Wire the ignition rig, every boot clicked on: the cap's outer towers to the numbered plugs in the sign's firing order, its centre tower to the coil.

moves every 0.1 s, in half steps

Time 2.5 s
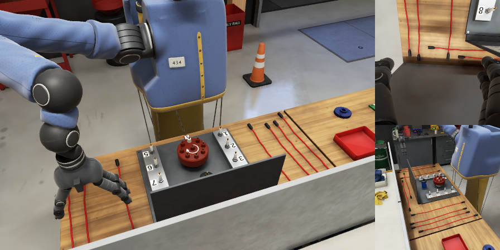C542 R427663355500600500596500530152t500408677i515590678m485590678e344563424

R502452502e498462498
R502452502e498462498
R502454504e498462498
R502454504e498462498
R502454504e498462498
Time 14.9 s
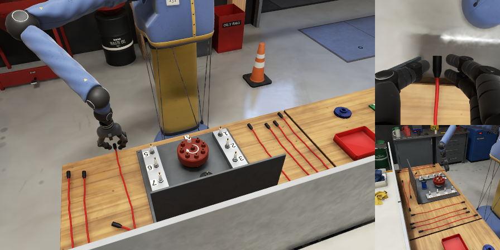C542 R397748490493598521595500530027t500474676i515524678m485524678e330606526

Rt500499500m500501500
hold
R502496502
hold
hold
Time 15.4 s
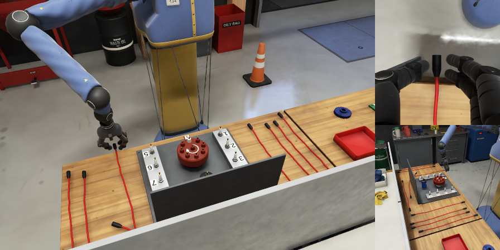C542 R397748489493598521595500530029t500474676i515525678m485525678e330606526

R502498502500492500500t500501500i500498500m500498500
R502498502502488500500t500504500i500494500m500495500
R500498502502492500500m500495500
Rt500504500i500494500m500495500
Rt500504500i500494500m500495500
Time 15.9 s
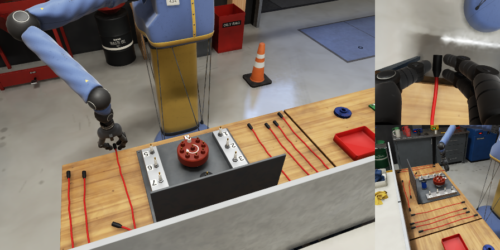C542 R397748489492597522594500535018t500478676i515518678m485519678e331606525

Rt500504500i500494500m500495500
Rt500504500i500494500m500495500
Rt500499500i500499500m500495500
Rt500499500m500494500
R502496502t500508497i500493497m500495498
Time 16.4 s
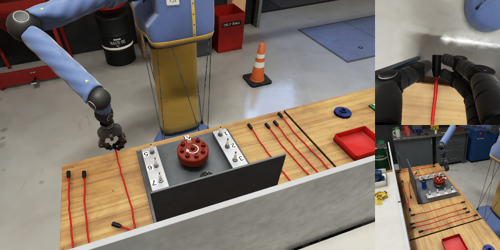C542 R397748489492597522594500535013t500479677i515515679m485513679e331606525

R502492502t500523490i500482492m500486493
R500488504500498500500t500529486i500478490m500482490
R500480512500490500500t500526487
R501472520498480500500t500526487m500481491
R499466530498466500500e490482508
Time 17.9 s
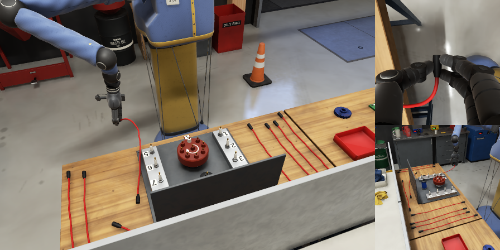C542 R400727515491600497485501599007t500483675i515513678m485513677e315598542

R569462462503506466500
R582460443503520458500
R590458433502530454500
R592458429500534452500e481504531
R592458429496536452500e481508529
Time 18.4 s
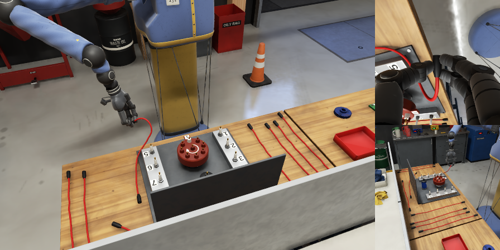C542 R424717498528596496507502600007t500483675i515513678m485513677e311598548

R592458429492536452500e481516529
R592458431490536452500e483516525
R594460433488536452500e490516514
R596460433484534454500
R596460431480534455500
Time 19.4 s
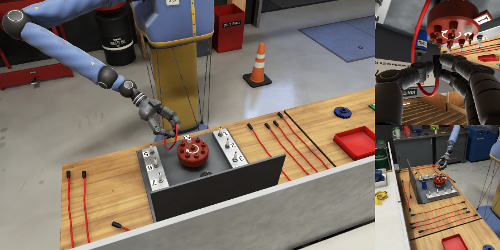C542 R474700462571551451556501583007t500483675i515513678m485513677e320609537

R598516449487504478500
R587524457491506484500
R567524468494508490500
R549520478496512496500e551528460
R528516487498512500500
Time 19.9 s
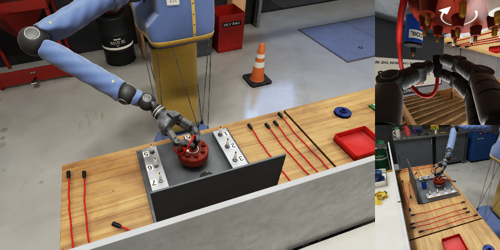C542 R496706450572539443562500578007t500483675i515513678m485513677e337620521

R514508494500510500500
R506504498500506500500
hold
hold
hold
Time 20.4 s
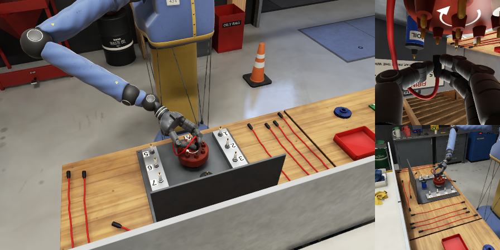C542 R497707449570539440565500576007t500483675i515513678m485513677e340622519

hold
R500500502502502500500
R500504502506502502500
R500510500508502502500
R500516500508502502500
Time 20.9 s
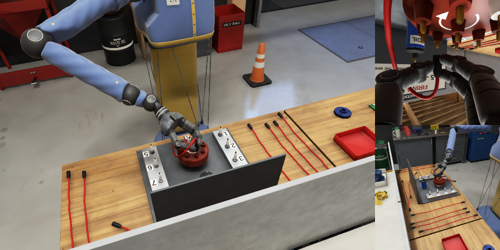C542 R496709448569542441566497575007t500483675i515513678m485513677e341621519

R500518502506502502500
R502518502504502502500
R502516502
R502516504
R500516504
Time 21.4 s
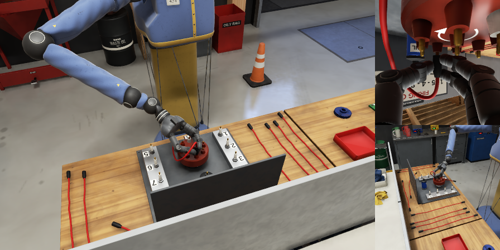C542 R496714448568544441567496574007t500483675i515513678m485513677e342623518

R500520502
R500522502
R500522502
Re506502496
hold
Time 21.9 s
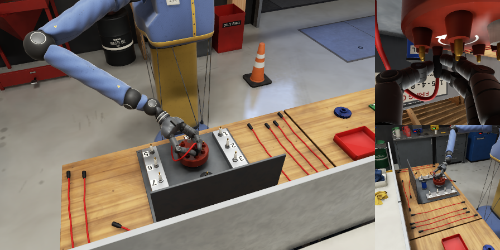C542 R496715448568543441567496574007t500483675i515513678m485513677e343624518

hold
hold
hold
R500502502
R500492502
R502492502
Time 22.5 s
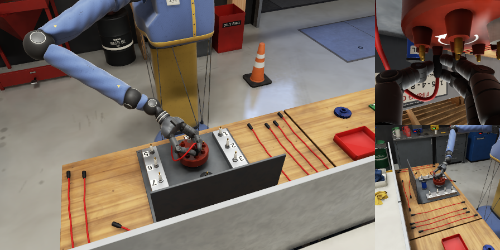C542 R496715448568544441567496574007t500483675i515513678m485513677e343624518

hold
hold
hold
hold
hold
hold
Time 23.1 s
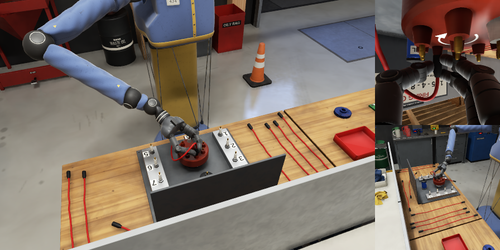C542 R496715448568544441567496574007t500483675i515513678m485513677e342623518

hold
Rt500533482
Rt500524488i500481490m500483491
Rt500505497i500499497m500499498
Rt500492501i500511500m500511500
Rt500489502i500513501m500513501
Rt500489502i500513501m500512501
Rt500494501i500506501m500505501
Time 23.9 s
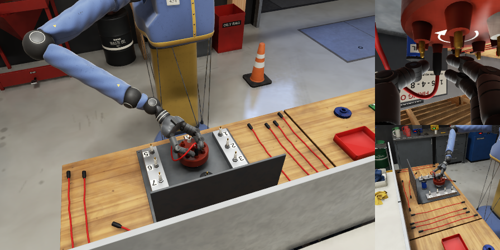C542 R496714448568544441567496574029t500474677i515525678m485525678e342623518

Rt500499500i500501500
R500498504
R500496504
R498492504i500499500
R494484508
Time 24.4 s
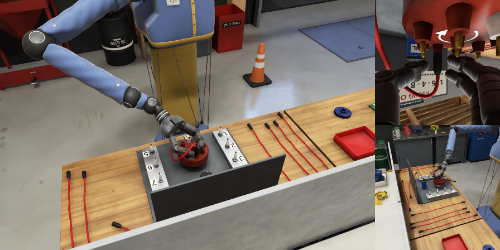C542 R496714449568544441567496574031t500472677i515526678m485526678e342623518

R488476514
R479468523
R467462525502500500500
R452464514506500506500e455462532
R440470498510500512500e457448529
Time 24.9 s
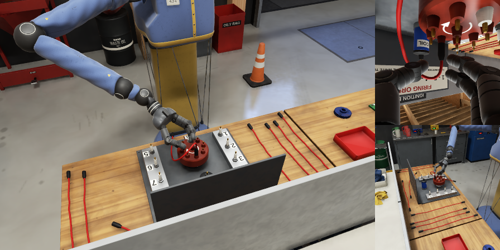C542 R488706452567546442567496574031t500472677i515526678m485526678e333617524

R431482470517500519500e469444521
R422492445521500527500e484442509
R417502421527498535500e510438486
R415510407529494541500e535440465
R415514401529488543500
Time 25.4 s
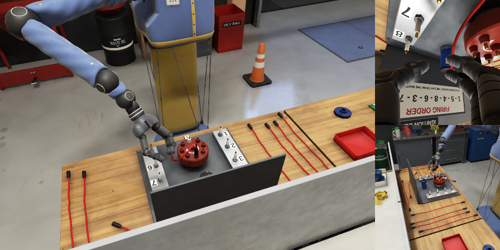C542 R464707434551575457565498576031t500472677i515526678m485526678e332602524

R415518401530482545500e580446435
R417522405530476545500e602450425
R421520405526474545500e619464420
R425522408523478541500e627490422
R429522414519480537500
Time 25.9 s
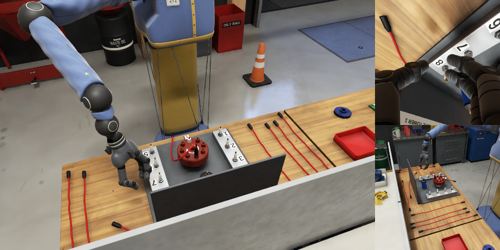C542 R440715409525596487548500588031t500472677i515526678m485526678e357593507

R431520416515484532500
R435520420513490530500
R439522422509494526500
R448526430507494522500e643558453
R454534443505496518500e637572463
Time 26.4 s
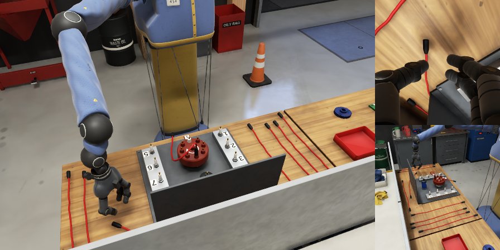C542 R423723388506600499540498592031t500472677i515526678m485526678e390597493

R471538463502498514500e619572478
R483532477498498510500e591566483
R492526492e562554490
R498514500e540538495
R502508504e530528495
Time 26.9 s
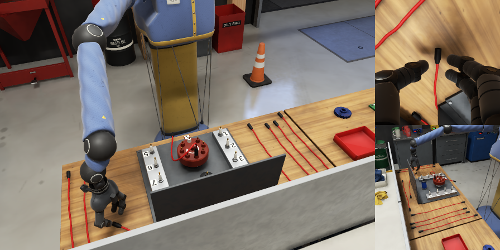C542 R419730383500600500539500592031t500472677i515526678m485526678e406608490

R502502506500500502500e530524499
hold
hold
R500504506
R500516506
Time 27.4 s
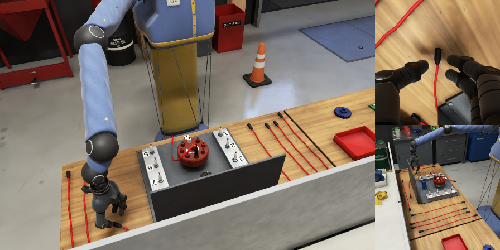C542 R419732383500600500538500592031t500472677i515526678m485526678e407609490

R500530506
R498540508
R500542508
R502534506
R500522508
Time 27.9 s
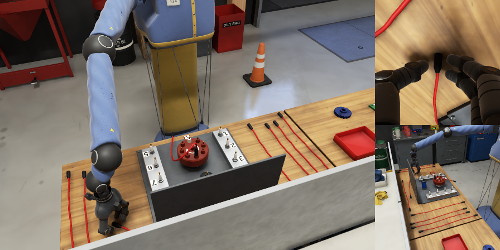C542 R419742383500600500538500592031t500472677i515526678m485526678e412618490

R498510508
hold
hold
hold
Rt500505500i500495500m500495500
hold
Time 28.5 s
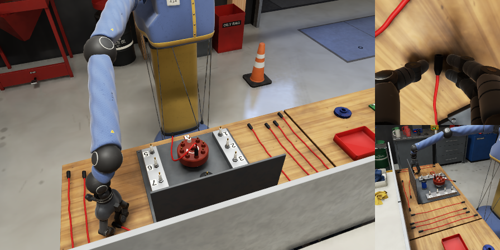C542 R419744383500600500538500592029t500473677i515525678m485525678e413619490

Rt500505500i500495500m500495500
Rt500505500i500495500m500495500
Rt500505500i500495500m500495500
Rt500505500i500495500m500495500
Rt500505500i500495500m500495500
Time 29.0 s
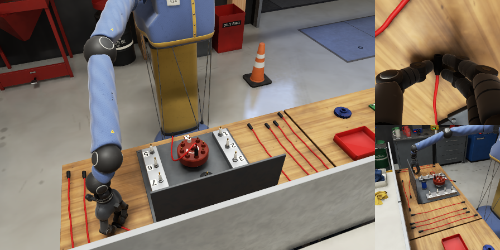C542 R419744383500600500538500592014t500481677i515518678m485518678e413619490

Rt500505500i500495500m500495500
Rt500500499i500499500m500495500
Rt500505498i500496498m500496498
hold
Rt500507498i500495498
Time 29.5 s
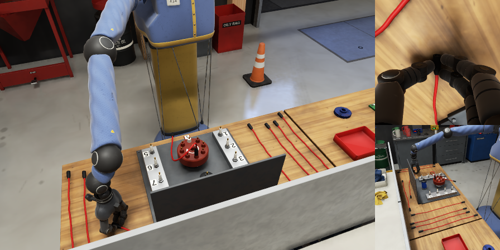C542 R419743383500600500538500592008t500484676i515515678m485514678e413619490

Ri500496499m500497499
hold
hold
hold
R500496510
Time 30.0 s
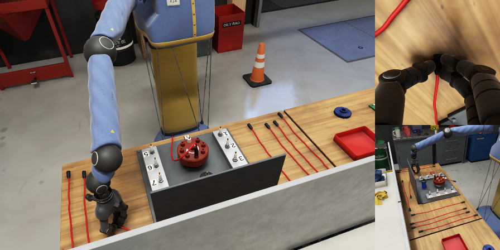C542 R419743383500600500538500592006t500485676i515515678m485514678e413619490

R498492510
R499482516500498496500
R499470526498494492500t500503499i500497499
R501464534496492486500t500502499m500498499
R509460542493490478500t500502499i500498499m500497499
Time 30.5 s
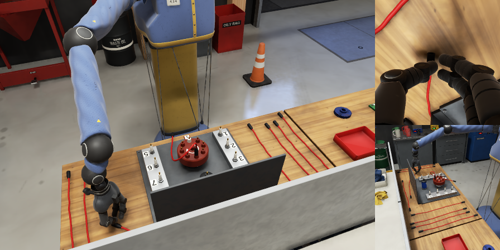C542 R420738388507600497534500594000t500489675i515511677m485510677e396610492

R518460545493488474500t500500502i500499501m500499501e391466528
R524464549491486470500t500500502i500498501m500498501
R532468553491486462500t500501502i500498501m500498501
R532470557491486458500t500502500i500499500m500499500
R536468563490488452500t500516492i500488495m500488495
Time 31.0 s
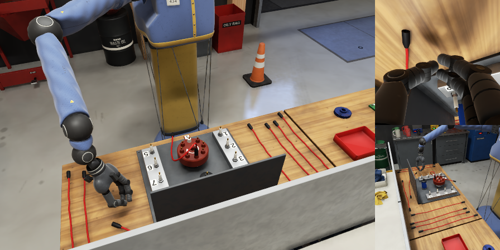C542 R428729401537592491522500598000t500491676i515509678m485508677e362604504

R528476545493492466500t500528483i500478489m500478489
R509490520497496484500t500532479i500474486m500474486
R508496504t500525484i500480489m500480489
Rt500518489i500485493m500485493
Rt500513492i500490495m500490495
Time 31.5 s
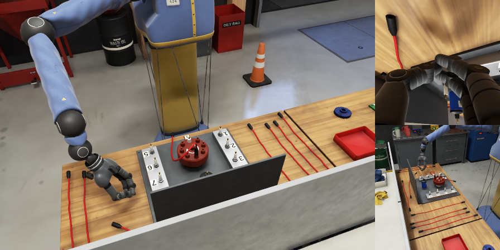C542 R430728405548587491520499598000t500497674i515504676m485504676e351607510

R500496504t500508495i500494497m500494497
R500492508500504500500t500504496i500497498m500497498
R500486514502512498500t500492500i500509501m500509501
R499474526506522496500t500479502i500520502m500520502
R499464540510534496500t500476503i500522503m500522503
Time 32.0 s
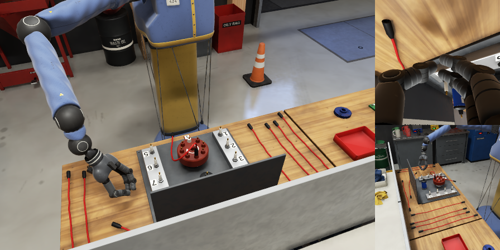C542 R430724409548587488532496595011t500483675i515517677m485516677e346607513

R504454560512540494500
R511452580514540492500t500493501
R521452597514530492500i500502500m500502500
R534458607514516494500e455490540
R542464613512504496500t500501500
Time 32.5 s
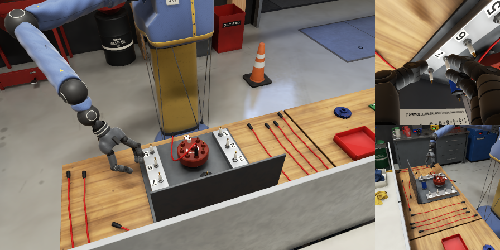C542 R435713433549586484556483581033t500471676i515527679m485527679e329606527

R546466617510498496500i500499499m500499499
R546474621510496496500
R546478621512496498500t500501501i500499500
R544490621516502499500t500501500e486500512
R544506619518510501500t500501500e494500504
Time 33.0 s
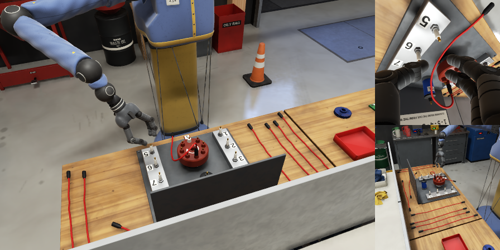C542 R447708465550586492557474578031t500473677i515526678m485526678e321604535

R542524615522518505500
R542540615526524507500
R538552613530530509500
R536556609530532509500e519520479
R535558597526530505500
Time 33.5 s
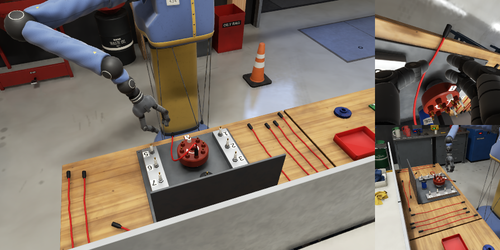C542 R457722495543590501577462552030t500473676i515526678m485526678e324609532

R533558581522524503500
R526552559516518503500
R521544539510510502500
R517532521506506500500
R510520510
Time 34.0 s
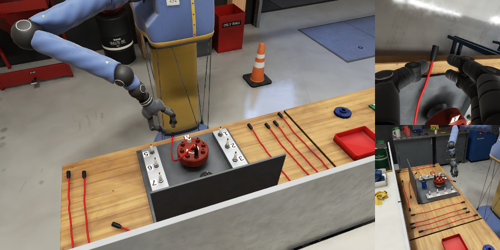C542 R463734507542590506583459537030t500473676i515526678m485526678e329616528

R504508504
hold
R500498502
hold
R502498502
R504500504498500506500
R506506506498504512500
